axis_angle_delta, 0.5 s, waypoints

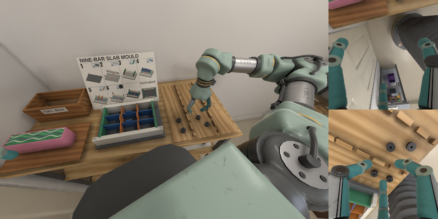R 341 -353 112, 0 0 -100, -95 31 0, 53, tips 0 -34 147, 30 17 147, -29 17 147. L 314 302 300, 0 0 -100, 0 -100 0, 142, tips 0 82 147, 71 -41 147, -71 -41 147. Base. Head -28 50. Camera 92 -37 541, 56 -30 -77, -47 -88 0

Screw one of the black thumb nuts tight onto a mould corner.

right position: -1.7 -3.6 -5.3; rotation: 0.01 0.00 1.00 11.6; thumb: 0.0 0.0 0.0; index: 0.0 0.0 0.0; middle: -0.1 0.0 0.0
left position: 0.0 0.0 0.0
base: 0.0 0.0 0.0
